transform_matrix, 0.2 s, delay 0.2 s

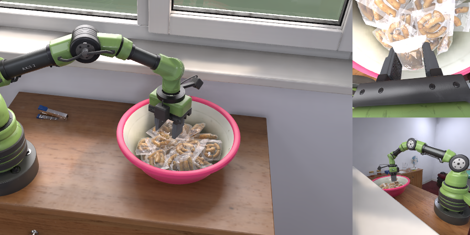R 371 -221 118, -1 0 -100, 34 -94 0, 39. Camera -173 -884 846, 51 59 -63, 78 -62 4
matrix: 0.939 0.345 -0.005 0.371 0.345 -0.939 0.001 -0.221 -0.005 -0.002 -1.000 0.118; gripper: 0.039

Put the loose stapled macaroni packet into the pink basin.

matrix: 0.938 0.346 0.004 0.389 0.346 -0.938 -0.002 -0.225 0.003 0.003 -1.000 0.081; gripper: 0.038
